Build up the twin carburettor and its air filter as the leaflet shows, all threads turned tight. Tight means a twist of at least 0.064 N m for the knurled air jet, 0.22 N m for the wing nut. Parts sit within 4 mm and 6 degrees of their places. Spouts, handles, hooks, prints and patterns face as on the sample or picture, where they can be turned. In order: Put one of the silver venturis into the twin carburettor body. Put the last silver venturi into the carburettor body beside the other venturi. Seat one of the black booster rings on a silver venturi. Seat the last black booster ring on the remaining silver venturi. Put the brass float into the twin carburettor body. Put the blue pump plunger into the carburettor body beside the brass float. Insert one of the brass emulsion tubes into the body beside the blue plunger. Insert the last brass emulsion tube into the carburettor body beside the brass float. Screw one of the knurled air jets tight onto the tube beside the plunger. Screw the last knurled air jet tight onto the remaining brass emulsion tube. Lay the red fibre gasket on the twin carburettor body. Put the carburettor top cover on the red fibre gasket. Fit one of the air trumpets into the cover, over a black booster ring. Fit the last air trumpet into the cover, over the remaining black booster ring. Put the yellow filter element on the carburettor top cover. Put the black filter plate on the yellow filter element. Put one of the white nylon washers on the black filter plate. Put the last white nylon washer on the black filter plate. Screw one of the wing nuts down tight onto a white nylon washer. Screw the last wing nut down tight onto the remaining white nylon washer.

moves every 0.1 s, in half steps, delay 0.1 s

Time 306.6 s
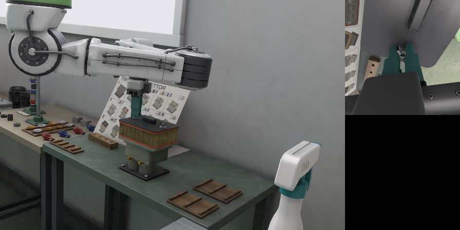C514 R475580554500600500480500402018e515526478

R500500500
hold
hold
hold
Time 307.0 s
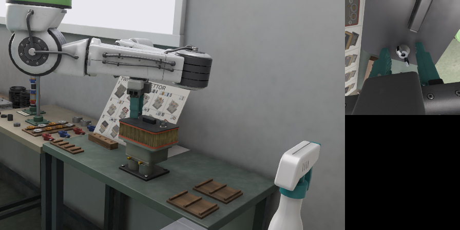C514 R475580554500600500480500402040e515526478

R500500500500492500500
R500500500500454500500
R500498500500412500500e500496500
R499498498500390500500
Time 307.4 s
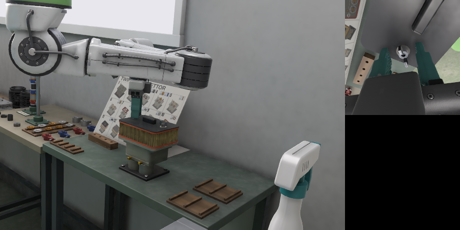C514 R475580554500600500502500400040e515526478

R499500498500386500500e501490497
R500500500500386500500
R500498500500386500500
R500498500500386500500
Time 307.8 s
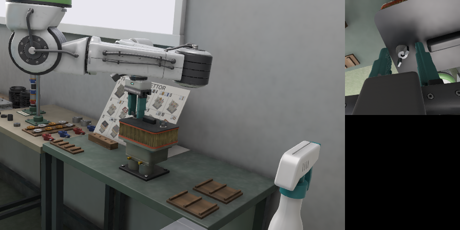C514 R475580554500600500581500442040e515524478

R500500500500386500500e501492497
R500500500500386500500
R500500500500386500500
R500500500500386500500
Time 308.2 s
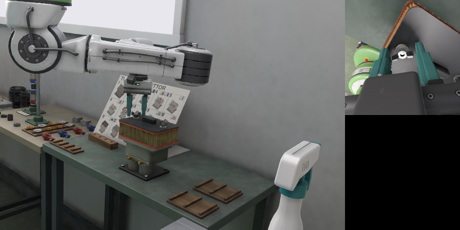C514 R475580554500600500598500520040e515524478

R500498500500384500500e501490502
R500498500500384500500
R499498498500386500500
R500498500500386500500e500498500
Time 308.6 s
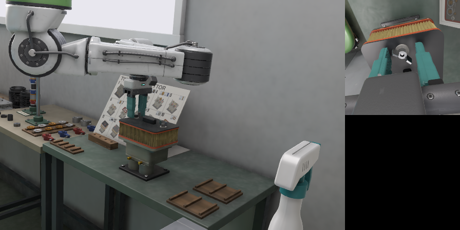C514 R475580554500600500550500586040e515523478

R500500500500386500500
R500500500500386500500e501494497
R499500498500386500500
R500500500500386500500
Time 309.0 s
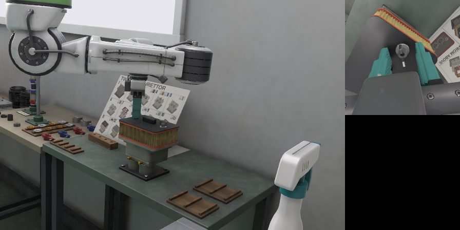C514 R475580554500600500480500598040e515522478

R500500500500386500500e501494497
R500500500502386499500
R499498498500386500500
R498498501500386500500e501496497
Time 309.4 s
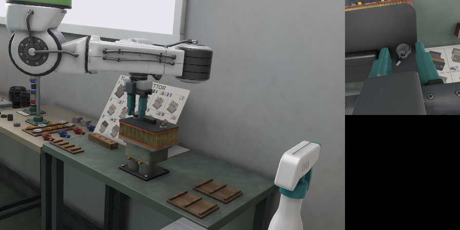C514 R475580554500600500409500542040e515522478

R498498501500394500500
R500500500500432500500
R500500500500474500500
hold
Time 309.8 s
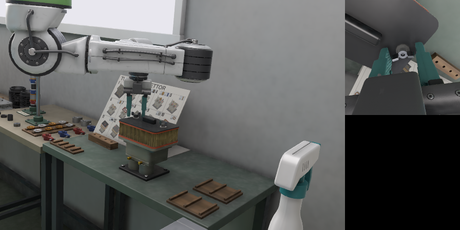C514 R475580554500600500400500493040e515521478

R500498500500500500500
hold
hold
R500500500500500500486
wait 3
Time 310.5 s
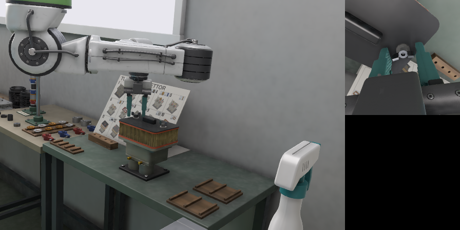C514 R475580554500600500400500492036e515521478

hold
hold
R500500500500524500500
R500500500500564500490e500500500
R500500500500594500500
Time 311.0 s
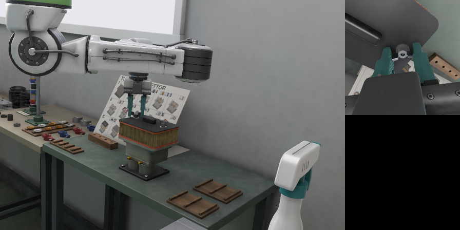C514 R475580554500600500400500499033e515521478

R500500500500604500500e501496497
R500500500500604500500
R500500500500604500500
R500500500500606500500
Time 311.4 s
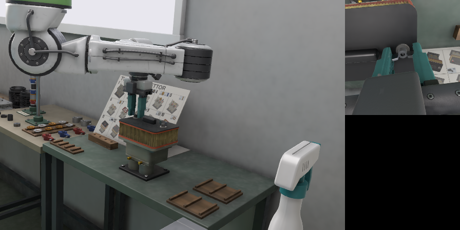C514 R475580554500600500423500564033e515521478

R500500500500606500500e500502500
R500500500500606500500
R500500500500606500500
R500500500500606500500e500504500
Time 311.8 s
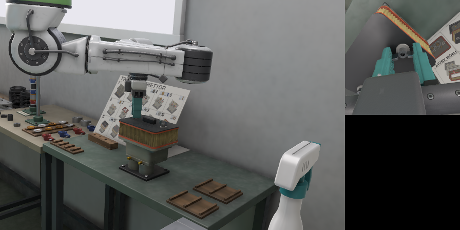C514 R475580554500600500490500599033e515522478

R500500500500604500500
R500500500500604500500e500500500
R500500500500606500500
R500500500500606500500
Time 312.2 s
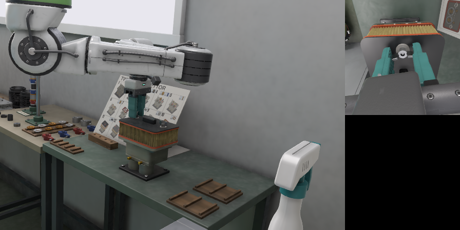C514 R475580554500600500561500579033e515523478

R501500502500606500500e500500500
R501500502500606500500
R501500502500606500500
R501500502500606500500e500506500
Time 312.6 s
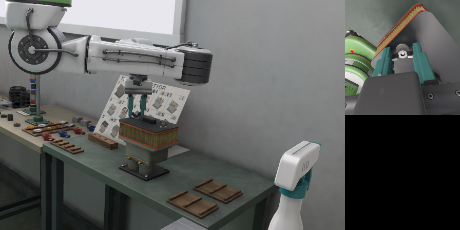C514 R475580554500600500599500514033e515523478

R501500502500606500500
R501500502500606500500e501502497
R501500502500604500500
R501500502499604498500
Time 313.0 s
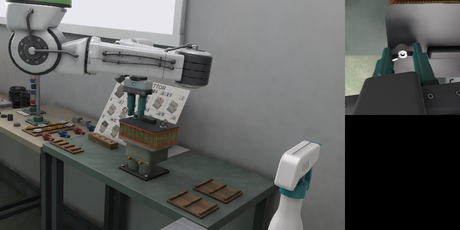C514 R475580554499600500575500434033e515525478

R503500501499606498500e501502497
R503500501502606499500
R503500501502606499500
R503500501500584500500e500502500
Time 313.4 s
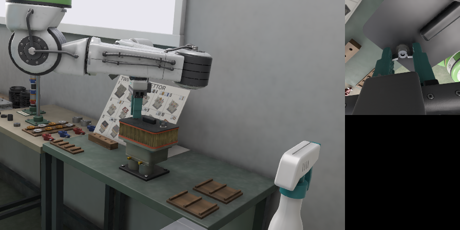C514 R475580554499600500518500402033e515525478

R503500501500542500500
hold
hold
R500500500500500500500
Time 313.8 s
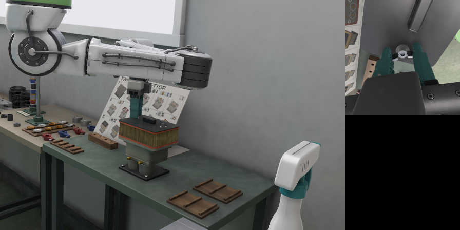C514 R475580554499600500480500402033e515526478

hold
hold
hold
R500500500500500500510
R500500500500500500507
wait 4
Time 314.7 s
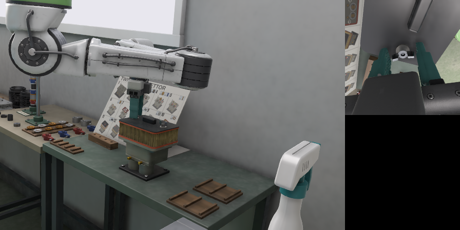C514 R475580554499600500480500402041e515526478

R500498500500496500500
R502498499499460498500
R502498499499412498500
R500500500500386500500e501492497
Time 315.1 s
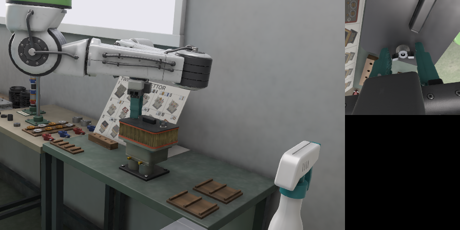C514 R475580554499600500491500400040e515526478

R500500500500380500500
R500500500502378499500
R500500500500376500500
R500498500500378500500e501490502
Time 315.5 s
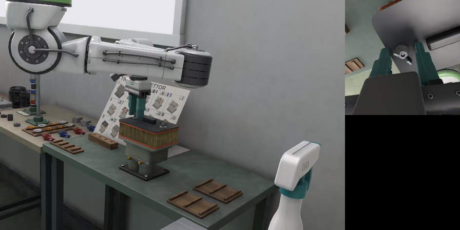C514 R475580554500600500569500428040e515525478

R500498500500378500500
R499500498500378500500
R500498500500378500500e501494497
R500500500500378500500
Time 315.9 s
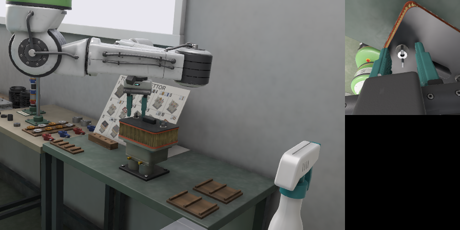C514 R475580554500600500598500519040e515524478

R500498500500378500500
R500500500500378500500e500496500
R500500500500378500500
R500500500500378500500e501492497
